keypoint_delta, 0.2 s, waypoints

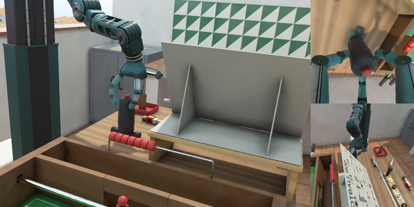R -79 343 1052, -15 96 -25, -51 -29 -81, 65, tips 0 -41 153, 36 21 152, -35 20 153. Camera 480, 2 31 95, 100 -6 0

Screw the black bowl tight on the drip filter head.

R483500505494498497576500481t500501500i500499500m500500500
